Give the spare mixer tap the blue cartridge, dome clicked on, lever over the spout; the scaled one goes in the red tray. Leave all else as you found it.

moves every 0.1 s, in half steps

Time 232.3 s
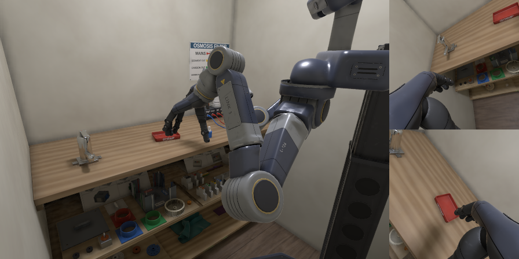C519 R507562517500600500416500554096t515488623i521606624m504606625r487607622l472604602e565564463 L499558403500600500584500446096t515512623i521394624m504394625r487393622l472396602e531566341

R503498501 L503498501
R503494501 L503492501
R503480501e500482500 L503480501e500482500
R503464501e500464500 L504464500e501466502
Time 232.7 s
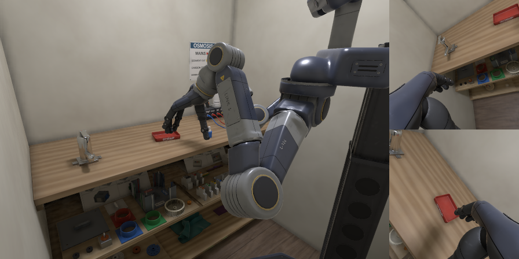C519 R507559517500600500416500554096t515488623i521606624m504606625r487607622l472604602e565562463 L498555403500600500584500446096t515512623i521394624m504394625r487393622l472396602e531564341

R504450500e498454501 L504452500e498454501
R504448500e496454502 L504448500e493454504
R503454501e498456501 L503452501e495458503
R503460501e500460500 L503458501e500460500
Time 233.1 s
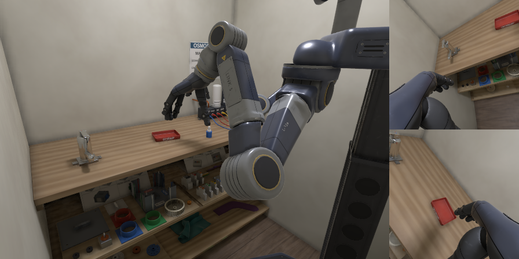C519 R507549517500600500416500554096t515488623i521606624m504606625r487607622l472604602e565552463 L499545403500600500584500446096t515512623i521394624m504394625r487393622l472396602e530554341

R503462501e500460500 L503460501e502460499
R504468500e502466499 L503468501e506468499
R504482500e504480500 L504484500e509484500
hold
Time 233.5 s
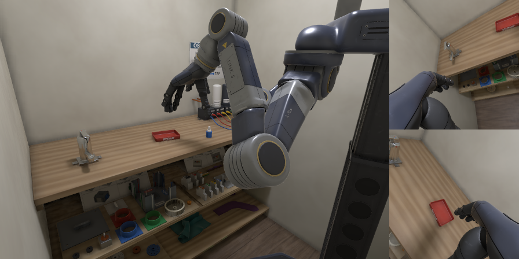C519 R507543517500600500416500554096t515488623i521606624m504606625r487607622l472604602e565545463 L499539403500600500584500446096t515512623i521394624m504394625r487393622l472396602e531548341

L504498503
hold
hold
hold
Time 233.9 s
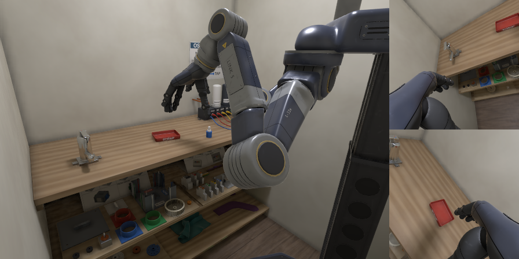C519 R507543517500600500416500554096t515488623i521606624m504606625r487607622l472604602e565545463 L499539403500600500584500446096t515512623i521394624m504394625r487393622l472396602e531548341

B506501509
B518503525
B528504540
B532505545
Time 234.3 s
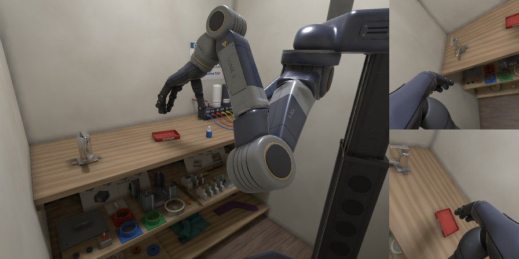C519 R492543510500600500412500547096t515488623i521606624m504606625r487607622l472604602e557545462 L494539396500600500589500454096t515512623i521394624m504394625r487393622l472396602e531547338

B528504539
B517502523
hold
hold
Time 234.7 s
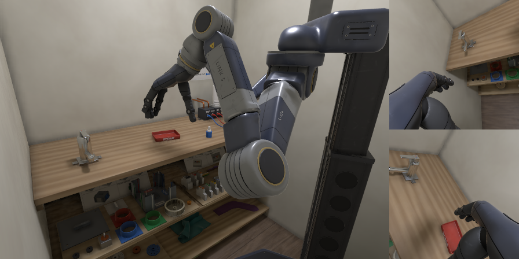C519 R480543505501600500409500541096t515488623i521606624m504606625r487607622l472604602e547545460 L489539392501600500591500459096t515512623i521394624m504394625r487393622l472396602e530548335

hold
hold
hold
hold
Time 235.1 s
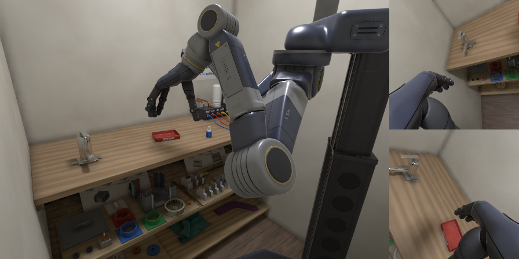C519 R481543505501600500409500541096t515488623i521606624m504606625r487607622l472604602e547545460 L489539392500600500591500459096t515512623i521394624m504394625r487393622l472396602e530547335

hold
hold
hold
hold
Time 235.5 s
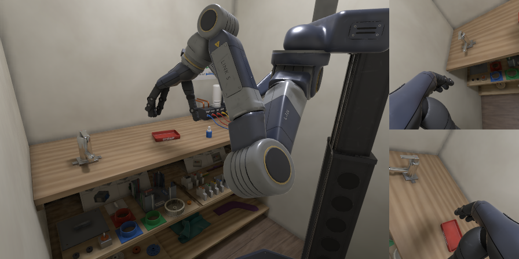C519 R482543505500600500409500541096t515488623i521606624m504606625r487607622l472604602e547545460 L490539392500600500591500459096t515512623i521394624m504394625r487393622l472396602e530547335

B503501504
B510502513
B519504525
B529506537
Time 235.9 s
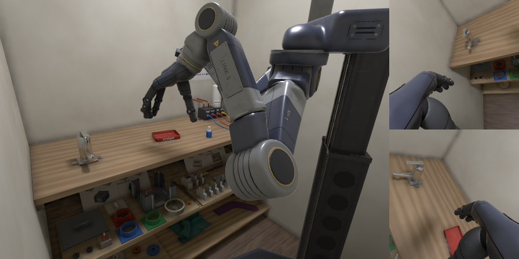C519 R472543500500600500407500536096t515488623i521606624m504606625r487607622l472604602e542545459 L487539387500600500593500464096t515512623i521394624m504394625r487393622l472396602e530547333

B537508547
B543510556
B547511562
B551512566
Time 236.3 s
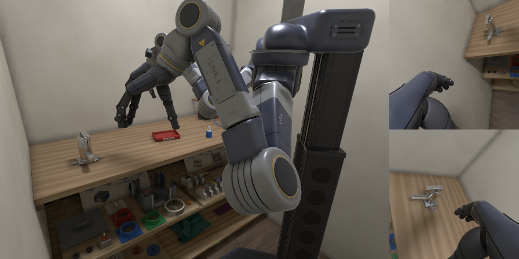C519 R442543478500600500402500520096t515488623i521606624m504606625r487607622l472604602e519545451 L476539370500600500598500481096t515512623i521394624m504394625r487393622l472396602e529548325

B552513568
B551513568
B548512564
B544510558
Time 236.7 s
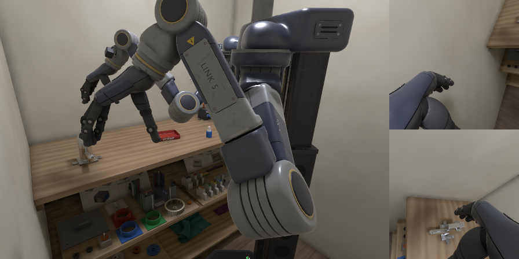C519 R413543447500600500400500499096t515488623i521606624m504606625r487607622l472604602e494545436 L468539348500600500600500501096t515512623i521394624m504394625r487393622l472396602e529548314

B538509550
B531507540
B522505529
B512502517
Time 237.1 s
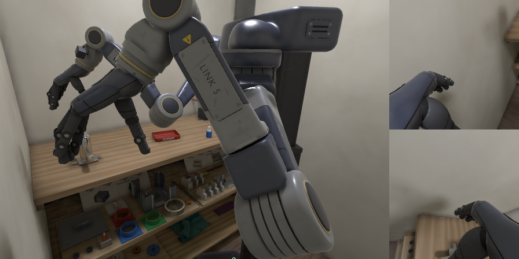C519 R400543428500600501401500488096t515488623i521606624m504606625r487607622l472604602e481545424 L466539335500600500599500512096t515512623i521394624m504394625r487393622l472396602e531547308

hold
hold
hold
hold
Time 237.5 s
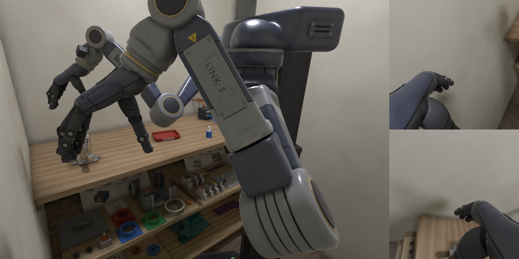C519 R401543428500600500401500488096t515488623i521606624m504606625r487607622l472604602e480545424 L467539335500600500599500512096t515512623i521394624m504394625r487393622l472396602e531547308

hold
hold
hold
hold
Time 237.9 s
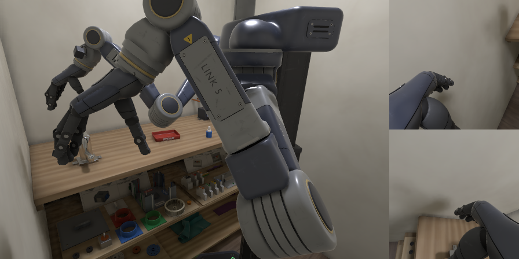C519 R400543427500600500401500488096t515488623i521606624m504606625r487607622l472604602e480545424 L466539335500600500599500512096t515512623i521394624m504394625r487393622l472396602e531547308

hold
hold
R501500502i501500500m501500500r500484501l500495502
Ri502500500r500456492l502471507
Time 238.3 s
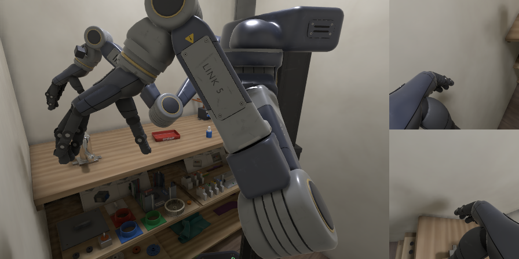C519 R400543428500600500401500488096t515488623i522605624m504606625r487597623l472600604e480545424 L467539335500600500599500512096t515512623i521394624m504394625r487393622l472396602e531547308

Ri502500500m502500500r502438465l506442491
Rr503453448l507442463
Rr502479458l505468455
Rl501493470
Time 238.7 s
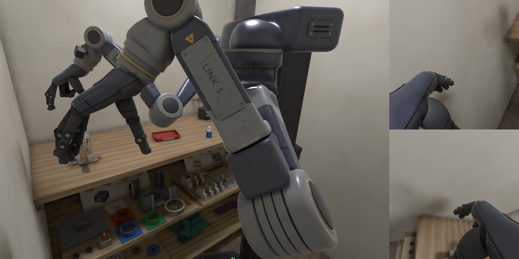C519 R400543428500600500401500488096t515488623i523606624m506606625r490540571l479538568e480545424 L467539335500600500599500512096t515512623i521394624m504394625r487393622l472396602e531547308

Rl500500490
R500498504t500502501i501496501m500498500r500501496l500500494
R494498523500496500500t500511501i501486501m500489500
R485496549500492500500t500511501i500486501m500488500
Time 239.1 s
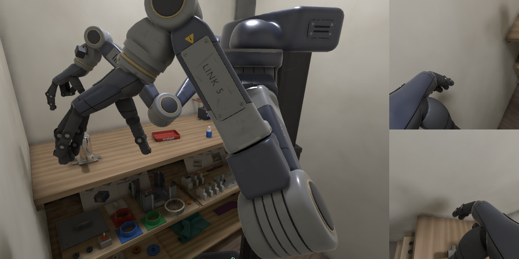C519 R399543431500600501401500486088t515495624i524595626m506600625r490540567l478539560e479545424 L467539335500600500599500512096t515512623i521394624m504394625r487393622l472396602e531547308

R472506579500486500500t500513501i500489500m500488500
R462524602498478501500t500512500i500489500m500488500
R459538613498472501500t500512500i500490500m500488500
R461546612500470500500t500510500i500496500m500490500e448500560
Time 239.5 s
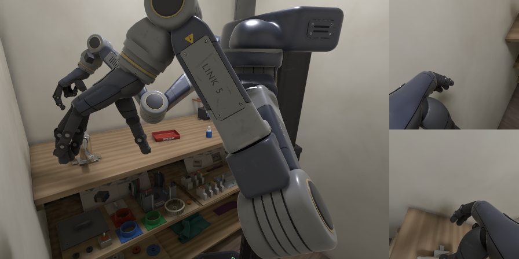C519 R390549452500600500405500469059t515509624i524582626m506584625r490540566l478539559e468545434 L466539335500600500599500512096t515512623i521394624m504394625r487393622l472396602e531547308

R462554607500470500500t500504500i500497500m500495500e453500564
R463562600498468501500m500499500e455504572
R466574593498470501500t501514498i499491499m500493498r500500498l501501499e464510572
R472584583500474500500t500501500i500499500m500498500r500500499l501500500
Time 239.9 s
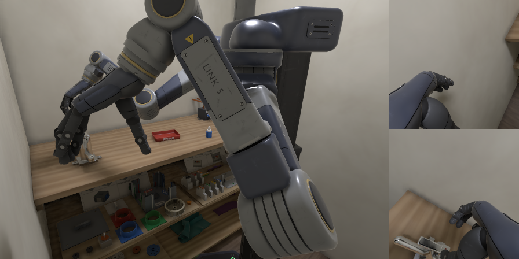C519 R382564473501600500415500448044t516518624i523577625m506578624r490540565l479539559e459545449 L467539335500600500599500512096t515512623i521394624m504394625r487393622l472396602e531548308

R481580558501480502500m500500501
R490566533499488503500m500503501r500500501
R498540513
R502514504501498502500
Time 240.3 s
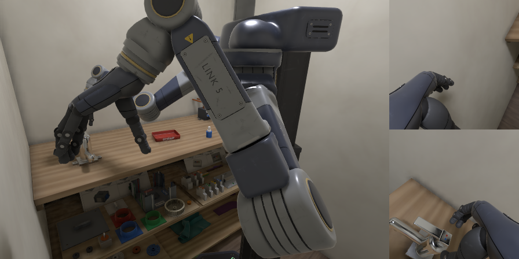C519 R380576479500600499419500441052t515513625i524580626m506580625r490540566l479539559e457550457 L467539335500600500599500512096t515512623i521394624m504394625r487393622l472396602e531548308

hold
hold
hold
hold
R504498503
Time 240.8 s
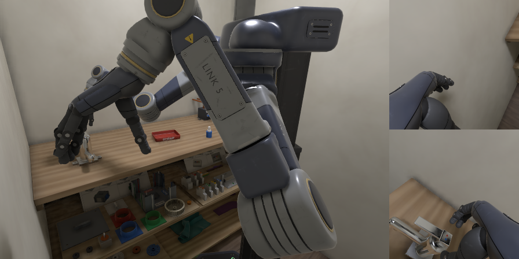C519 R380576479500600500419500441052t515513625i524580626m506580625r490540566l479539559e458550457 L467539335500600500599500512096t515512623i521394624m504394625r487393622l472396602e531548308

R504496503
hold
hold
hold
R502510499t500506500i500495500m500495500
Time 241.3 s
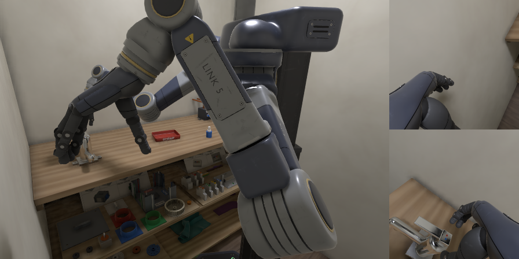C519 R380576479500600500419500441052t515513625i524580626m506580625r490540566l479539559e458550457 L467539335500600500599500512096t515512623i521394624m504394625r487393622l472396602e531548308

R501522497
R499528498t500506500i500495500m500495500
R501530502t500505500i500494500m500495500
R502526504t500504500i500494500m500495500
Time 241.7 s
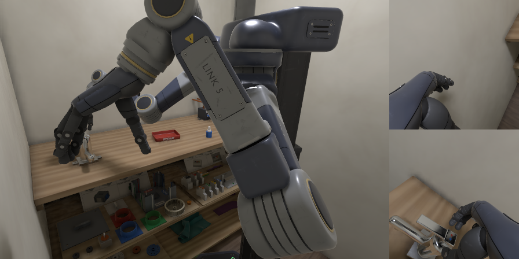C519 R380582479500600500419500441039t515520625i524574626m506574625r490540566l479539559e459552457 L467539335500600500599500512096t515512623i521394624m504394625r487393622l472396602e531548308

R503520501t500504500i500494500m500495500
R503510501t500505500i500494500m500495500
Rt500505500i500494500m500495500
Rt500505500i500494500m500495500
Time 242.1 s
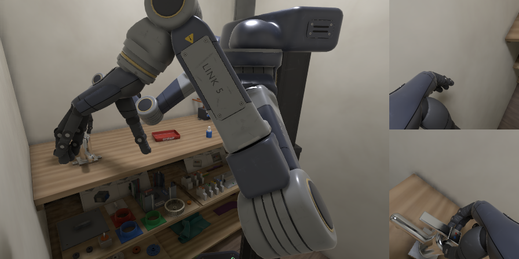C519 R380584479500600500419500441027t515525625i524567626m506568625r490540566l479539559e460554457 L467539335500600500599500512096t515512623i521394624m504394625r487393622l472396602e531548308

Rt500505500i500499500m500495500
R504500503t499503500m500499500
Rt500509497i499493498m500496498r500500499
Rt501517495i498488497m500492497r500500497l500500498
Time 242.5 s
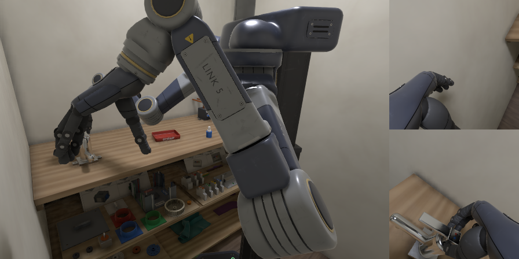C519 R380584479500600500419500441022t515528624i524565626m506566626r490540566l479539559e460554457 L467539335500600500599500512096t515512623i521394624m504394625r487393622l472396602e531548308

Rt502522492i498485495m500488495l501500497
Rr500500497
R502498504t502522492r500500497l501501497
R502496504i498486496r500500497
R504488503r500500497l500500498
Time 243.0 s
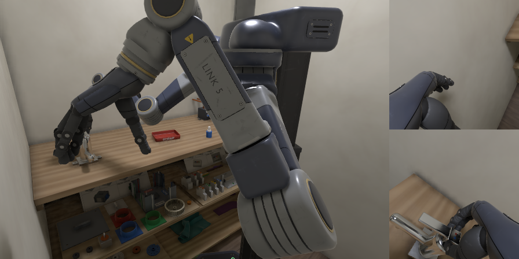C519 R380584479500600500419500441021t515529624i524564626m507565625r490540561l479540555e460554457 L467539335500600500599500512096t515512623i521394624m504394625r487393622l472396602e531548308

R505464504t503522493r500500497l500500498e489480497
R510442510e485472497
R528456530504500503500r500501497l500501498
R545486549506500503500
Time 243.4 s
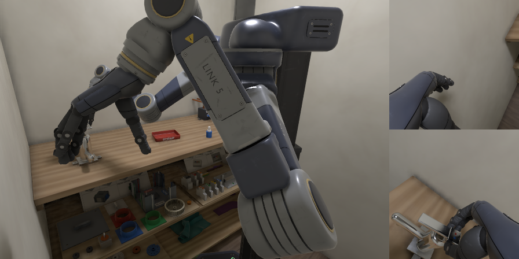C519 R383576483498600502419500441021t515529624i524564626m507565625r490541558l479540552e458551457 L467539335500600500599500512096t515512623i521394624m504394625r487393622l472396602e531548308

R558530564506500503500
R566564571508500507500
R565588570511500508500r500501499l500501499e547564511
R558596562511500508500e550560509
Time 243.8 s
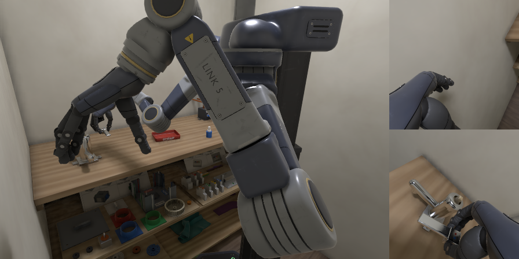C519 R396591498493599509419500441021t515528624i524563626m507564625r490541557l478541551e466562459 L467539335500600500599500512096t515512623i521394624m504394625r487393622l472396602e531548308

R548606551510500506500e554558512
R540610540510500506500r499502499l500501500e556552511
R525596525e545536508
R513572511504500503500e528522505
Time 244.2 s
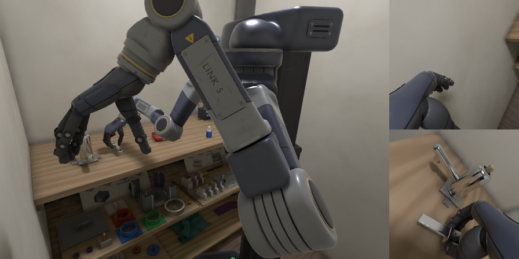C519 R403612505490598514419500441021t515528624i524563626m507564625r490543556l478542551e477573462 L467539335500600500599500512096t515512623i521394624m504394625r487393622l472396602e531547308

R505538504
R503510501
hold
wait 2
R501500502t503518495i498490497m499492497
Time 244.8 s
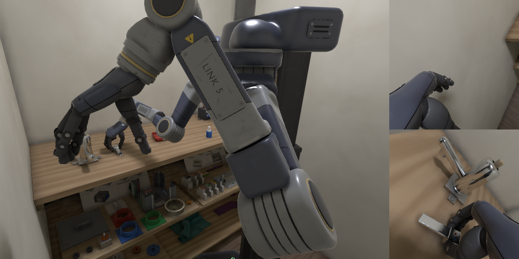C519 R403616506489598515419500441021t515528624i524563626m507564625r490543556l478542551e479575462 L467539335500600500599500512096t515512623i521394624m504394625r487393622l472396602e531548308

R501502502t501506499i499496499m500497499
Rt500499500i500501500m500501500
R503496501t500498500i500502500m500502500
R503476501t500497500i500504500m500504500
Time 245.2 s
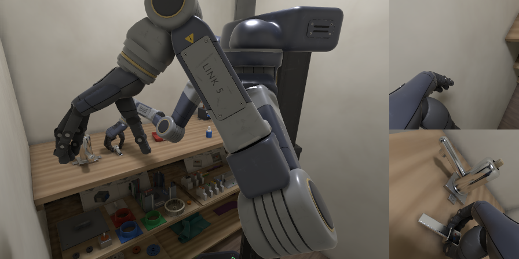C519 R403616506489598515419500441025t515526625i524565626m507566625r490543556l478542551e479575462 L467539335500600500599500512096t515512623i521394624m504394625r487393622l472396602e531548308

R500448500497504499500t500497500i500504500m500504500
R497418499496508497500t500490499i500513499m500511500r500498504l501498503
R495394496494512497500t500483500i500519499m500518500r500499503l500499503e456462490
R486384487491518496500t500480500i500521499m500521500r500498507l500499504e448450485
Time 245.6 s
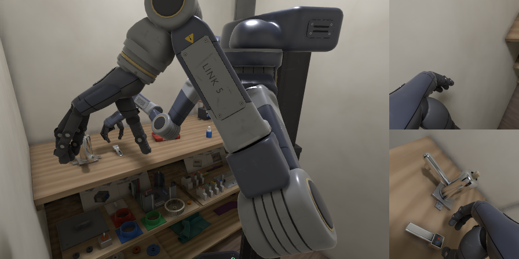C519 R403599505491599513416500445047t515516624i524578626m507577625r490542559l478541553e473570460 L467539335500600500599500512096t515512623i521394624m504394625r487393622l472396602e531548308

R478386476490520494500m500514500r500499504l500499502e448444483
R463402461490520494500r500500504l501498504
R447426444490522494500r500500502
R435472430490522494500r500500502l501499503
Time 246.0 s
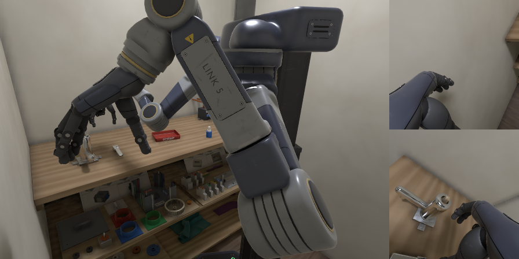C519 R394578496497600506409500460074t515502624i524591625m507591625r490541564l478539557e464559455 L467539335500600500599500512096t515512623i521394624m504394625r487393622l472396602e531548308

R431514423491518496500r500500502
R438544431492514498500r500500502l500500502
R452558444493512499500r500499501
R474556469e512508489
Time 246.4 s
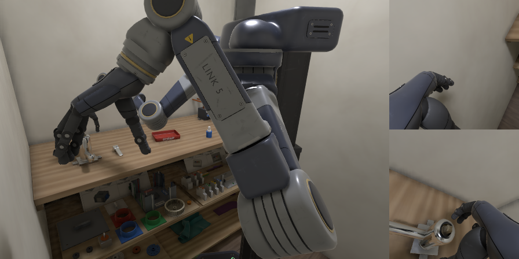C519 R381585481501600500404501471075t515502624i524592625m507591625r490541566l478539560e465557451 L466539335500600500599500512096t515512623i521394624m504394625r487393622l472396602e531548308

R492546489498504501500
R500528500
R501510502501500502500
hold
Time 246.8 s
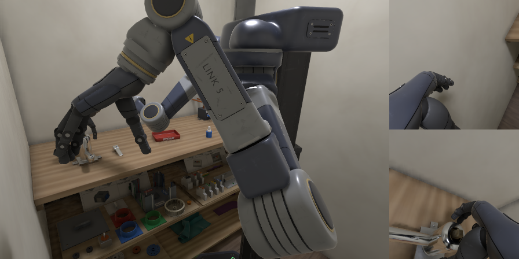C519 R379591479501600500404500473075t515502624i524592625m507591625r490540566l478539560e467558450 L467539335500600500599500512096t515512623i521394624m504394625r487393622l472396602e531548308

hold
Rt500504500i500494500m500496500
Rt500512500i500486500m500488500
Rt500512500i500486500m500488500
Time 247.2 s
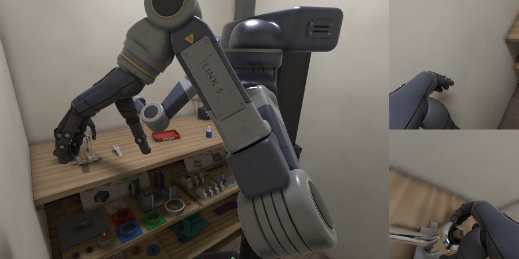C519 R379592479500600500404500472059t515509625i524582625m507584625r490540566l478539560e467559450 L467539335500600500599500512096t515512623i521394624m504394625r487393622l472396602e531548308

Rt500511500i500488500m500488500
Rt500509500i499500500m500495500
Rt500506499i499496500m500496499l501500499
Rt502525495i498487498m499488496r500501498l501501498
Rt503541487i498477495m499479493r500500497l501500497
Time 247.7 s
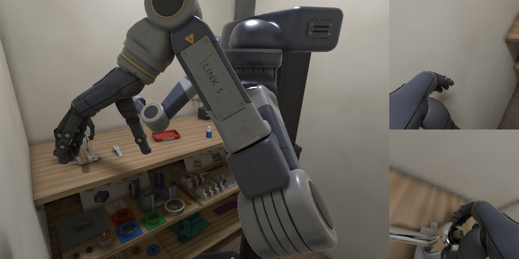C519 R379592479500600500404500472048t515516624i524578625m506579625r490540565l479539559e467559450 L467539335500600500599500512096t515512623i521394624m504394625r487393622l472396602e531548308

R504496503t504545484i498475494m499476492r500500497l501500497
R504476503t504547482i498472493m499474491r500500497l501500497
R502452504r500500497
R503434510498502501500t504544484i497474494m500476492r500500497l500500498
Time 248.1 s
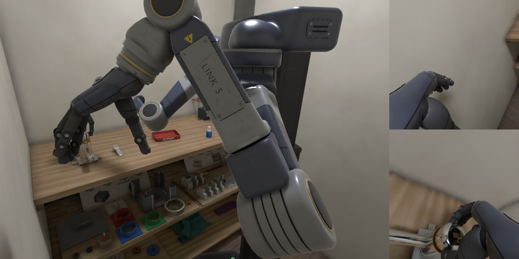C519 R379585479500600500404500472046t515516625i525576625m505577625r490540561l479539555e466557450 L467539335500600500599500512096t515512623i521394624m504394625r487393622l472396602e531548308

R503434519500506500500t503537488i497480495m500480494r500500497l500500498
R499458537500508500500t502530492i497484497m500484496l500500498
R497492554500508500500t502521496i498488498m500489498r500501497l500501498
R497534570500512500500t501512498i499493499m500493499l500501498e490502528
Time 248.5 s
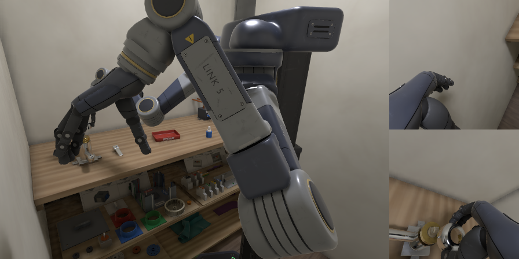C519 R379579488500600500402500478047t515515625i524576625m506577625r490540558l479540553e461553453 L467539335500600500599500512096t515512623i521394624m504394625r487393622l472396602e531548308

R498568576500516500500t501511498r500501497l500501498e498516530
R501588572500518500500t501516498i499492499m500492498r500501498e505526531
R501596565500518500500t502527495i499487498m500488497r500502500l500501500e510528531
R501600552501516502500t504541487i498480495m500480493e513528527
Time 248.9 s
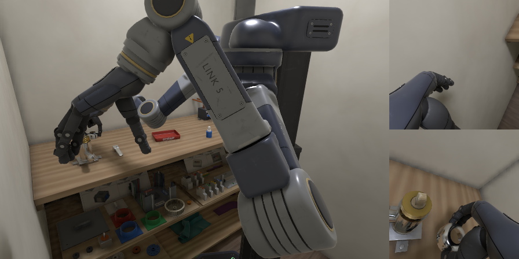C519 R378596501501600500401501490048t515514624i524576625m506577625r490542556l478541551e462558460 L467539335500600500599500512096t515512623i521394624m504394625r487393622l472396602e531548308

R501602540501514502500t505549481i497475493m499476491
R502586524501510502500r499501500
R501562511t505548481i497474493m499475491r499501499
R501532502500502500500t505545484i497475494m500476492l500501499
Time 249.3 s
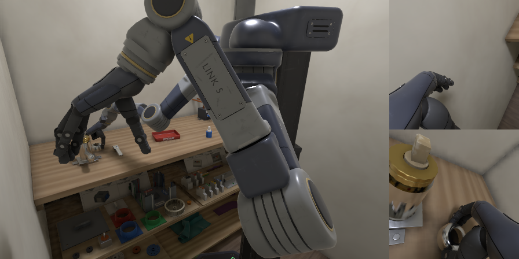C519 R378616507501600500400501497046t515516624i524576625m506577625r490543556l478541552e465563464 L467539335500600500599500512096t515512623i521394624m504394625r487393622l472396602e531548308

Rt504539488i498478495m500479494
R503498501t503532492i498483497m499483496
Rt502523495i498487498m499487497
Rt502515498i498491499m500491498
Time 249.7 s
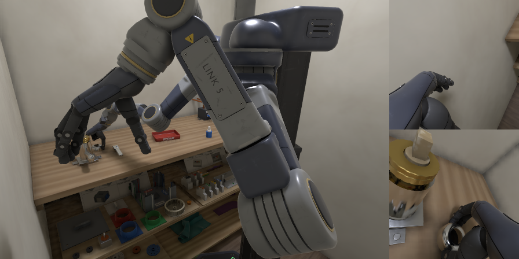C519 R378616507501600500400501498047t515515624i524576626m506577626r490543556l478542551e465563464 L467539335500600500599500512096t515512623i521394624m504394625r487393622l472396602e531548308

R501500502t501505499i500497499m501497499
R501502502t499500500i501500500m501501500
Rt500499500i501502500m500502500
R502496499t500498500i500503500m500503500
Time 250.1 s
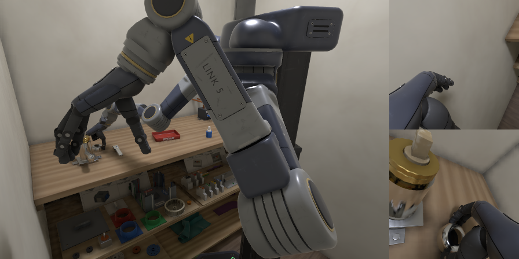C519 R378616507501600500400501498052t515512624i525578626m507579626r490543556l478542551e465563464 L467539335500600500599500512096t515512623i521394624m504394625r487393622l472396602e531548308

R504476498500504500500t500497500i500504500m500504500
R502450492500510500500t500490500i499511500m500511500r500498503l501498503
R503426471500522500500t500493500i499508500m500508500r500499503l501497505e500484454
R503412446500536500500t500496500m500504500r500498506l500499503e509480432
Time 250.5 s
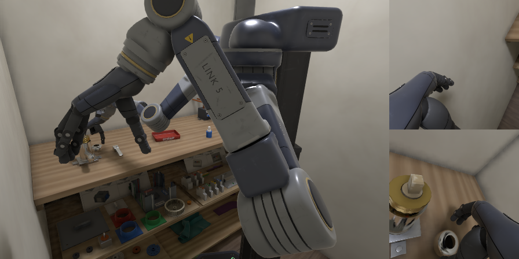C519 R378604503500600500401500510069t515504625i524587626m507588626r490542559l478540554e465562459 L467539335500600500599500512096t515512623i521394624m504394625r487393622l472396602e531548308

R505416425500548500500t500501500r500499503l501498503e519480422
R504426411500550500500r500500502l501499504
R504442411500544500500r500500502l501499504
R503462421500534500500
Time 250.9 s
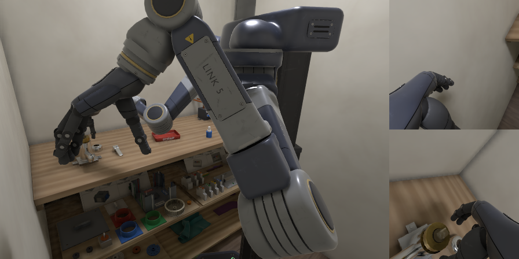C519 R379590484499600500410500543067t515506625i524587626m507588626r490541563l479539558e471558443 L467539335500600500599500512096t515512623i521394624m504394625r487393622l472396602e531548308

R503492451500518500500r500500502
R502516478499506498500r500500502l500500501
R502518495499502498500
hold
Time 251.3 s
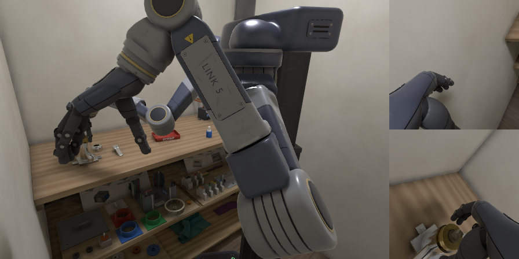C519 R379591479500600500412500548067t515506625i524587626m507588626r490541565l478539559e473558440 L467539335500600500599500512096t515512623i521394624m504394625r487393622l472396602e531547308

Rr500499501
hold
Rt500503500i500496500m500496500
Rt500511500i500489500m500488500
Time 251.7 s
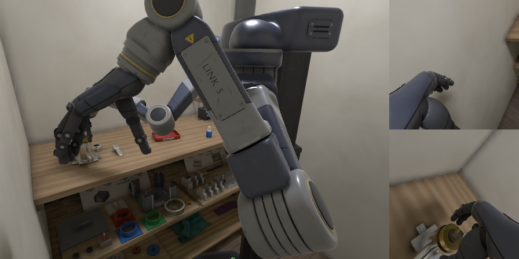C519 R379591479500600500412500548063t515507625i524585626m507585626r490540566l478539560e473558440 L467539335500600500599500512096t515512623i521394624m504394625r487393622l472396602e531548308

Rt500511500i500489500m500488500
Rt500511500i500488500m500487500
Rt500509500i500494500m500494500
Rt500499500i500499500m500498499
Rt502516497i499492498m499491496r500500499l501501499
